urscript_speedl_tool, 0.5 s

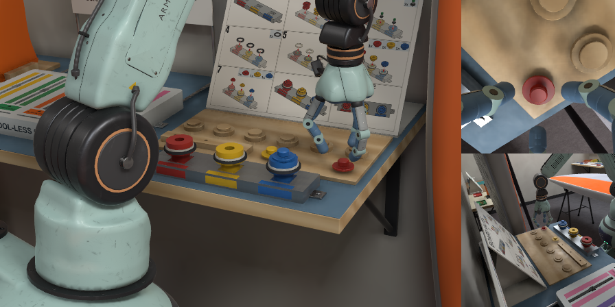R 170 528 1202, 0 100 0, 99 0 -11, 50, tips 0 -33 146, 29 16 146, -29 16 147. Camera 1431, -2 41 91, 100 4 0

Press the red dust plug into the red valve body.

speedl(in_tool([0.000, 0.000, 0.046, 0.00, 0.00, 0.00]), a=5)
rq_move(224)
set_thumb([0.000, 0.038, 0.002])
set_index([-0.032, -0.019, 0.001])
set_middle([0.032, -0.017, 0.001])
